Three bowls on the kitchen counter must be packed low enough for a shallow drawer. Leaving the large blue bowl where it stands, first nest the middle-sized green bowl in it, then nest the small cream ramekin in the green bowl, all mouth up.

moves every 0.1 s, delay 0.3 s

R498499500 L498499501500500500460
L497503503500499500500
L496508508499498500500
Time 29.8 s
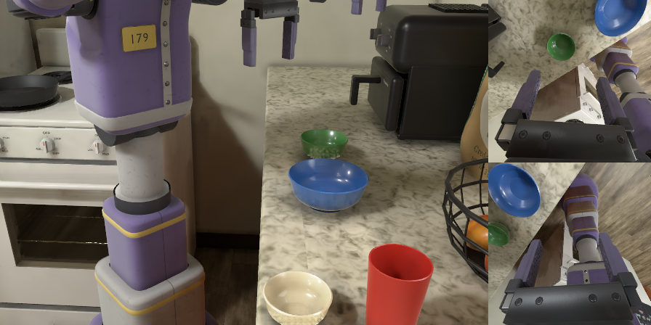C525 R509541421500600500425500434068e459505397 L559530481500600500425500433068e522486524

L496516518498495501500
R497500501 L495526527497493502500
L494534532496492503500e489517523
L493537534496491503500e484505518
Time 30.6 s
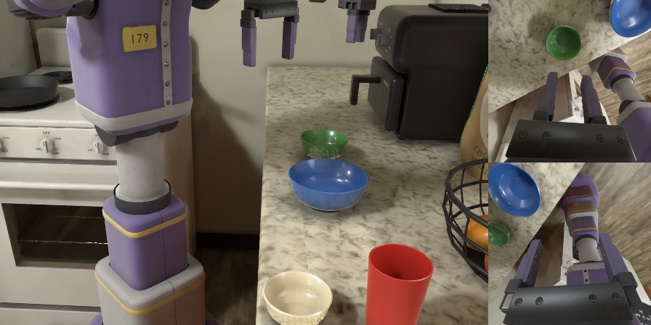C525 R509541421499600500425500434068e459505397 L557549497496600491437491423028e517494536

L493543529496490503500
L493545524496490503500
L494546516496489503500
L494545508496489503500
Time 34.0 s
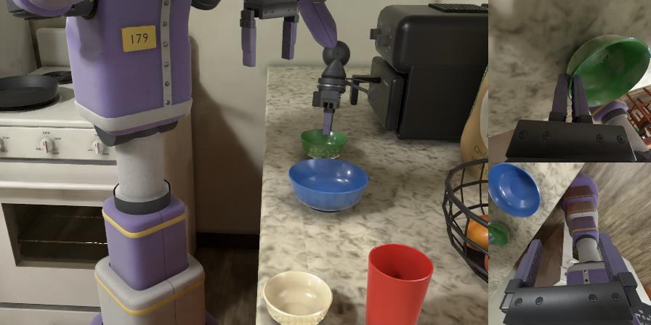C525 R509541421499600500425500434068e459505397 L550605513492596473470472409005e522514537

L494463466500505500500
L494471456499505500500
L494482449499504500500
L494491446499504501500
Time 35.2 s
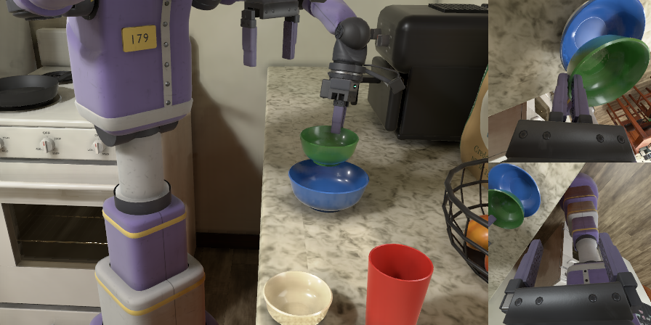C525 R509541421499600500425499434068e459505397 L545586463487596477456473414005e531525525

hold
hold
L498507501
L498516501
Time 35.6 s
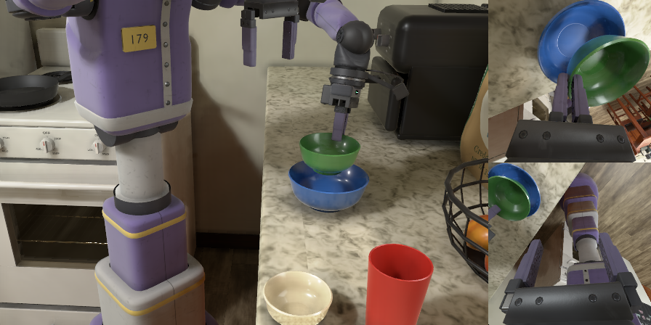C525 R509541421499600500425499434068e459505397 L545586457487596476454473415005e533529520

L498525501
L498532502
L499528502499500500500
L498519502
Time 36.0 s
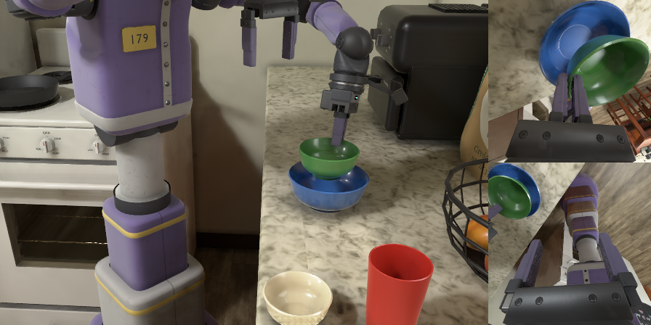C525 R509541421499600500425500434068e459505397 L545590457487596476454473415005e533530520

L498510501
L498504501
hold
hold
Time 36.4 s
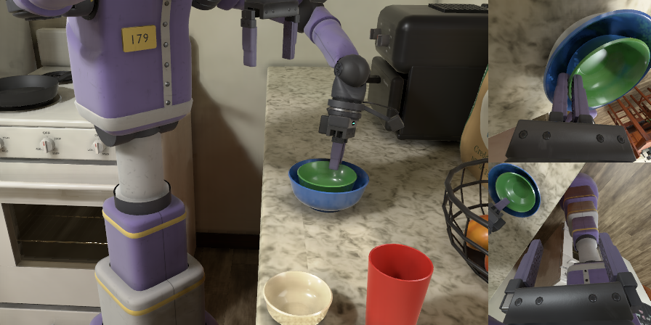C525 R509541421499600500425500434068e459505397 L545602457487596476454472415005e532535518

L498500500500500500510
L498500500500500500507
hold
hold
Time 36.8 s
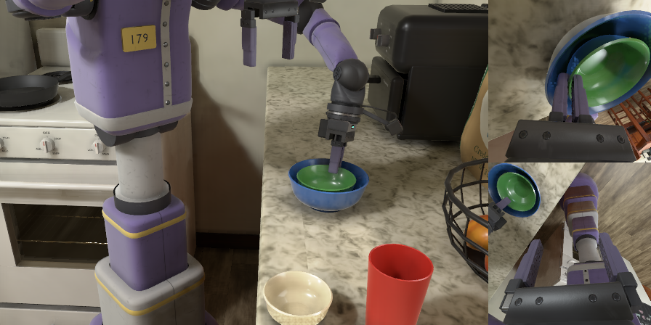C525 R509541421499600500425500434068e459505397 L545603457487596475454472415005e532535518

R497502498499500499467 L499495501
R497507493498499498500 L499487502
R496515485497499496500 L501475504
R495524475495498494500 L504463508
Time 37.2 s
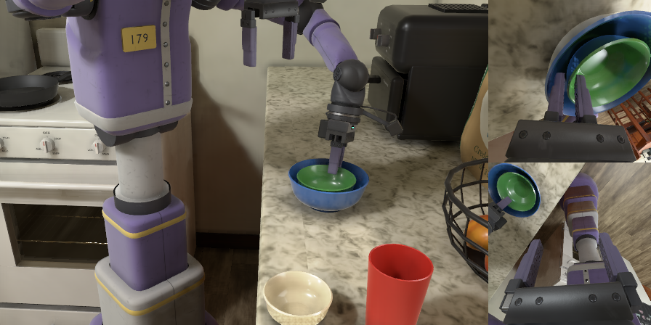C525 R509541421500600500425500434068e459505397 L545603457487596475454472415012e532536518

R495530468494497493500 L509457515500500500540
R495533465493497492500 L517459523501501500540
R494535464492497492500 L525466529501501500540
R495535464493496492500 L531476534500500500540
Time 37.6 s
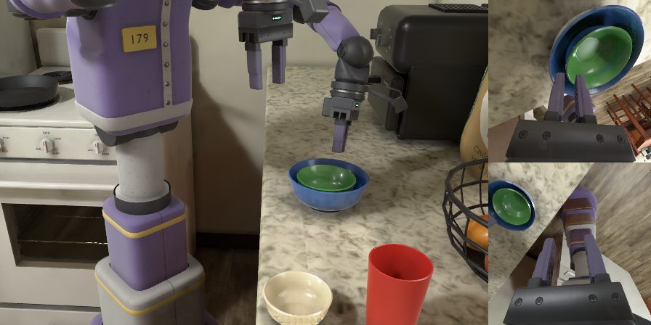C525 R508550412507600494427500432035e455509393 L547591460487596475454472415012e532530521

R496535464493497492500 L534483537500500500537
R498536465493497492500 L533486536500500500500
R500538466492497492500 L527488530
R502539467492497492500 L517492521
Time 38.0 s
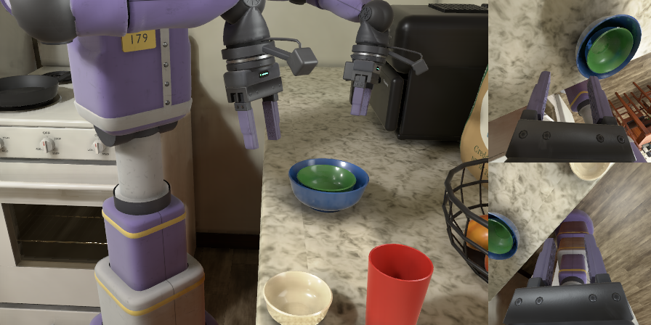C525 R506566396519597484431502428035e445517386 L559577473487596476454472416052e530521527

R505538471492497491500 L509496512
R509536475492497490500
R510530481493497492500 L499499502
R507520489494497494500
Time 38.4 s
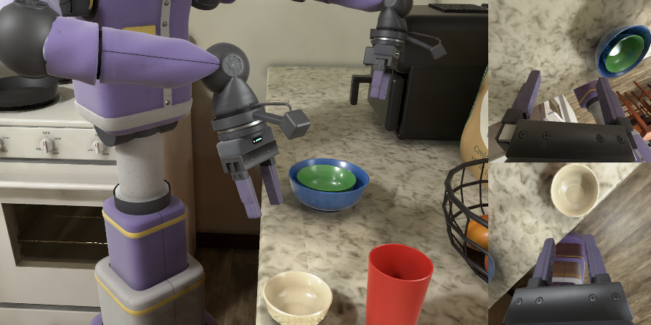C525 R508584381531592474434501425035e438527385 L570573485487596475454472416068e530519528

R504510495
hold
hold
hold
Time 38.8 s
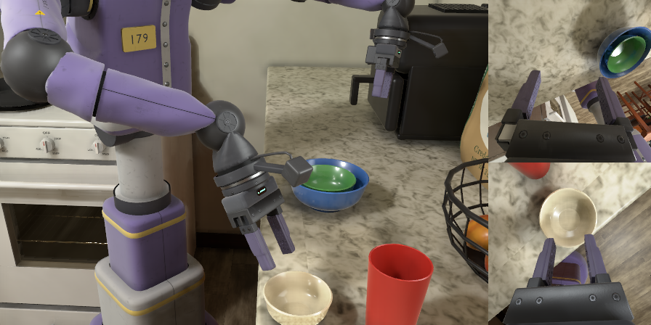C525 R512595374541585468438500422035e439535387 L571573485487596476454472416068e530520528

hold
hold
R498499500
R497498500
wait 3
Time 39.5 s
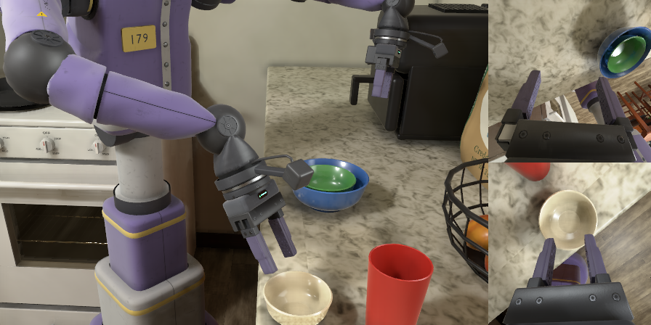C525 R512596373541585467438500422035e439535387 L571573485487596476454473416068e530520528

R501505499
R505512497
R509520495
R511526493
R509522494
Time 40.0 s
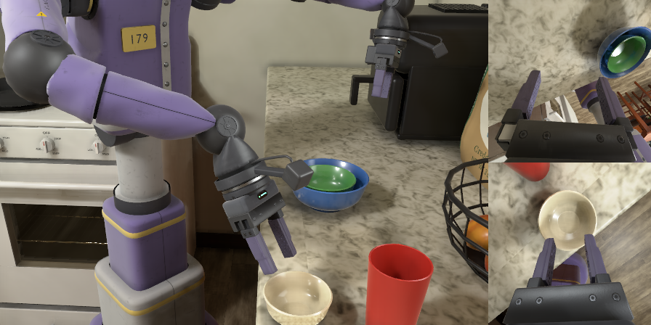C525 R512597373541585467438500422035e440536388 L571573485487596476454473416068e530520528

R505514497499500499520
R502507499 L497499500
R499502499
R498500500
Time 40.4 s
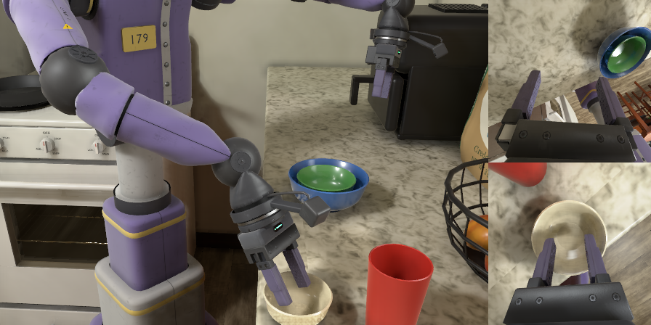C525 R517607370541585467438500422035e447541393 L571573485487596476454473416068e530520528

hold
hold
hold
hold
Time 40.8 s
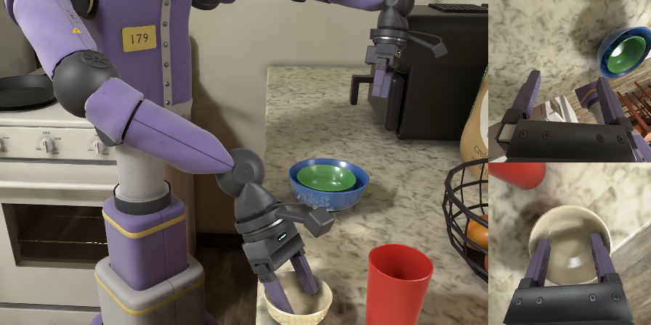C525 R518609369542585467438500422049e449543395 L571573485487596476454473416068e530519528

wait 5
R498492503500499500500
R500484507500497500500
R503472515500493500500
R504463524500489500500
R507464534500487500500
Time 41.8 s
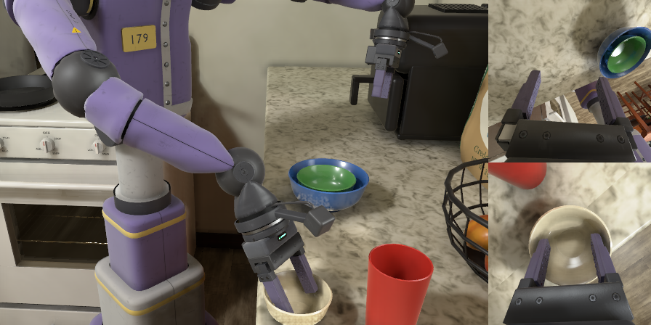C525 R518608370542585467438500421049e449542395 L571573485487596476454473416068e530520528

R510470541500486500500
R512479547500486500500
R513488551501487500500
R513495553501488499500
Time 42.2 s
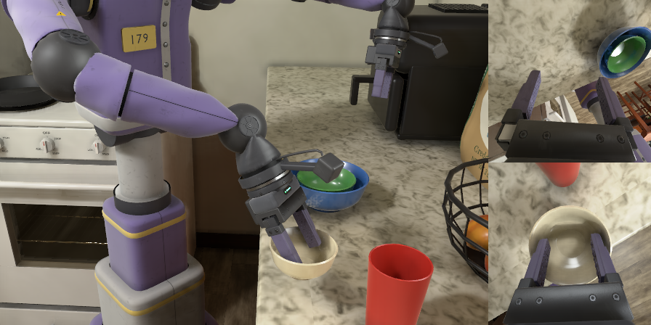C525 R521594380546585474451500413049e446535390 L571573485487596476454473416068e530519528

R513499554500488499500
R512500553500488500500
R512500552500488500500
R512501552500489500500
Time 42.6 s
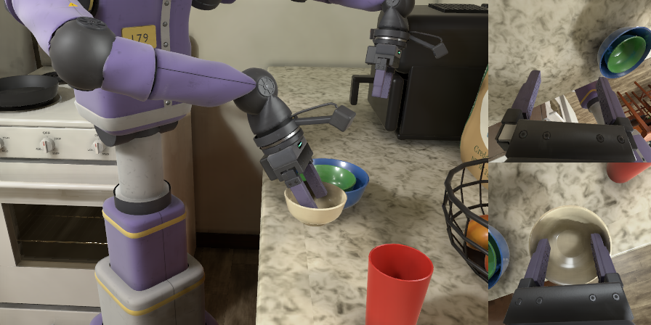C525 R528588401550585483469500405049e452533393 L571573485487596476454473416068e530520528

R512501552501489500500
R511500550501489500500
R509499545500490499500
R506499533500493499500
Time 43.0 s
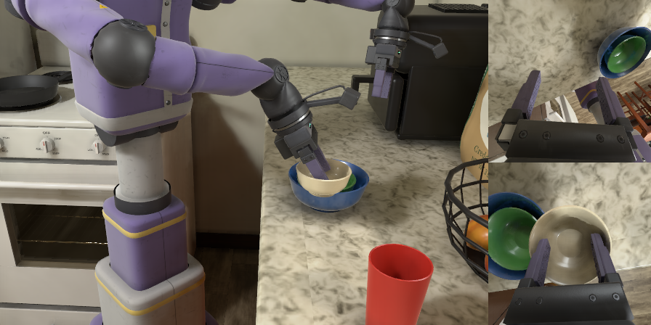C525 R535589425552585492486499401049e462534402 L571573485487596476454473416068e530519528

R503499520500495500500
R500499509
hold
hold
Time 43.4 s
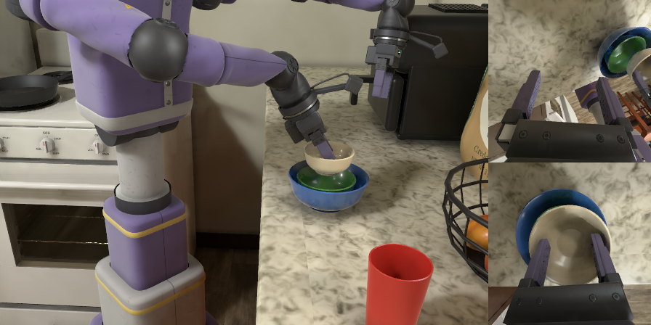C525 R540590444553585500500500400049e469535413 L571573485487596476454473416068e530519528

hold
hold
R498499501
R498502501
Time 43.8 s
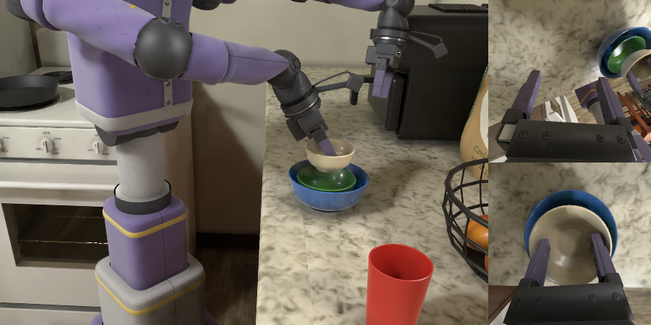C525 R541590446553585501503500400049e470535415 L571573485487596476454473416068e530520528

R497508500
R497517500
R497527500
R496528500
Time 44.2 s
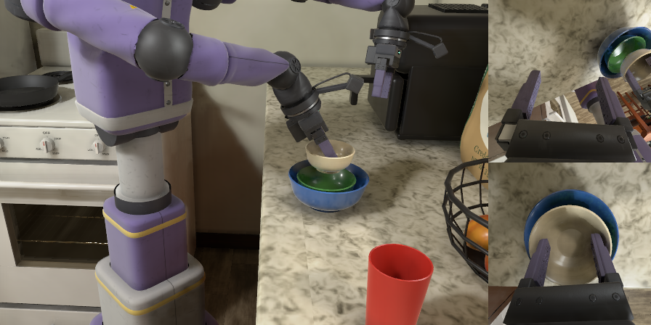C525 R541591447553585501503500400049e470536415 L571573485487596476454473416068e530520528

R496521500
R497512500
R497506500
R497502500
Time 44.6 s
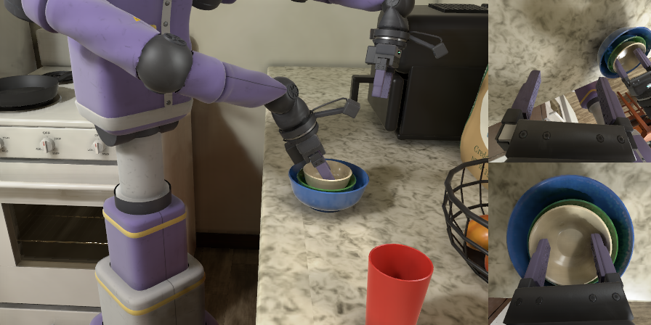C525 R541602447553585501503500400049e470541419 L571573485487596476454473416068e530520528

hold
hold
hold
hold
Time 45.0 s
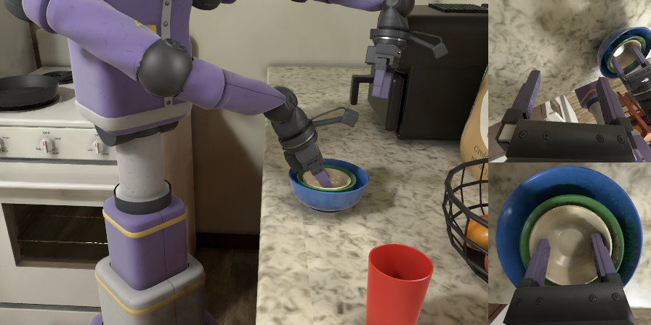C525 R540605447553585501503500400049e469543421 L571573485487596476454473416068e530520528

R497498500
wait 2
R497499500500500500490
R497499500500500500490
R497498500500500499490
hold
R498498500500500500500
R498492500
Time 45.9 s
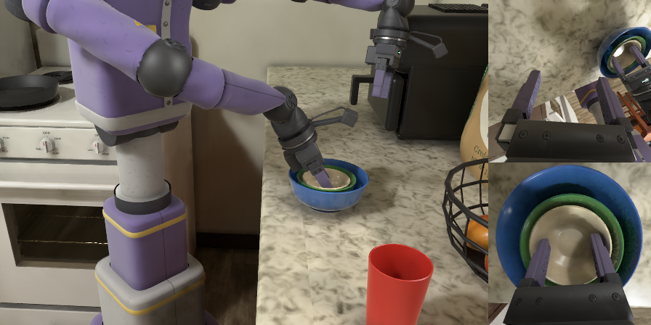C525 R540605447553585501503500400041e469543421 L571573485487596476454473416068e530520528

R497482500
R495468499
R493457497500500500528
R485453492e495478476
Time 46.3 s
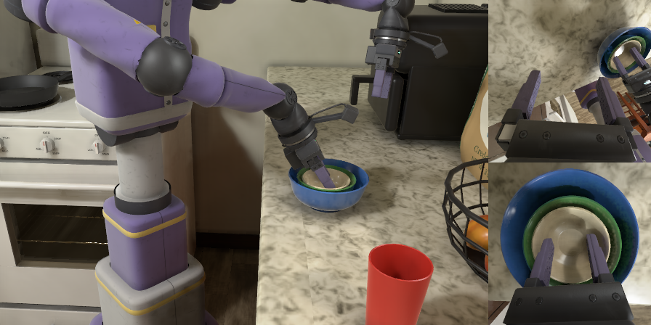C525 R540603447553585501503500400039e469543420 L571573485487596476454473416068e530520528

R476455487
R469462482
R467471481
R474481485
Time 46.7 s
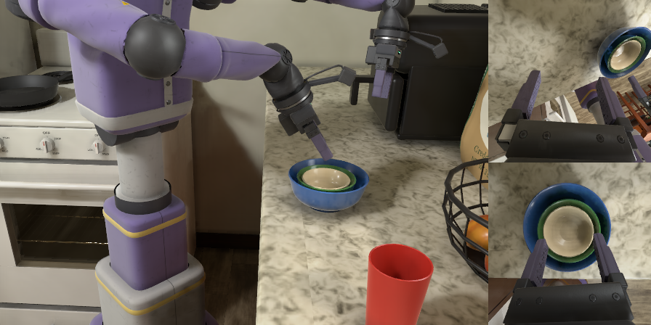C525 R536584444553585501503500400062e468534410 L571573485487596476454472416068e530519528

R483489490
R491495496
R496498499
hold
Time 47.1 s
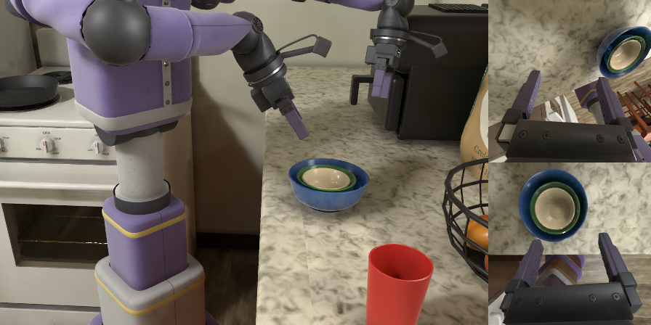C525 R524573437553585501503500400067e460526397 L571573485487596476454473416068e530519528

hold
hold
hold
R498500500
hold
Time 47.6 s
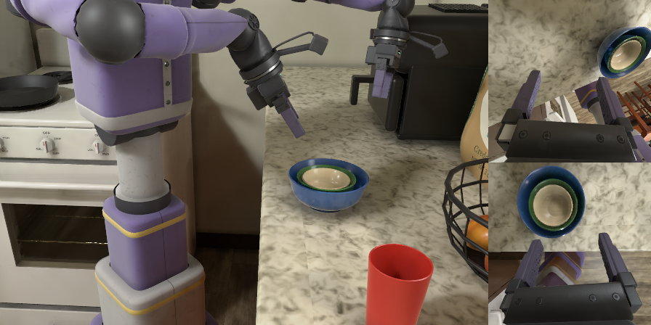C525 R523572436553585501503500400067e458525396 L571573485487596476454473416068e530519528

R499500500
hold
hold
hold
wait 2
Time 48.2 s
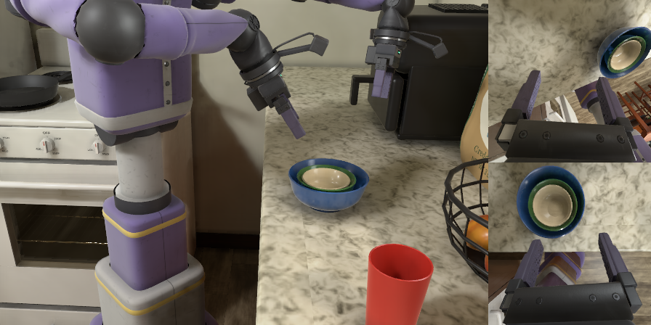C525 R523572436553585501503500400067e458525396 L571573485487596476454473416068e530519528

hold
hold
hold
hold
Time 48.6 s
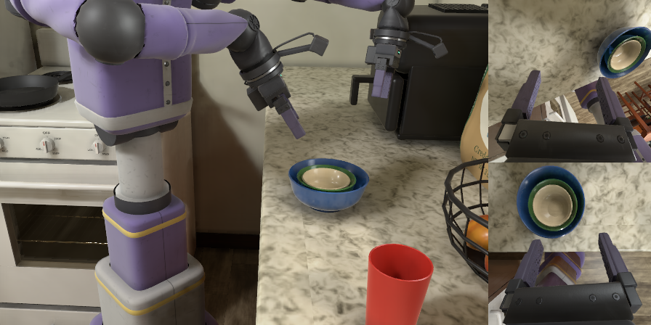C525 R523572436553585501503500400067e458525396 L571573485487596476454473416068e530519528

hold
hold
hold
hold
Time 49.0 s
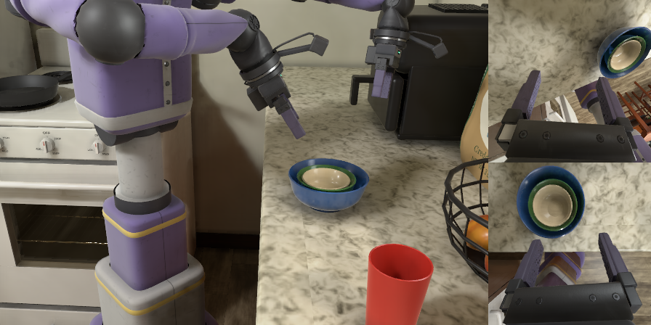C525 R523572436553585501503500400067e458525396 L571573485487596476454473416068e530519528

done
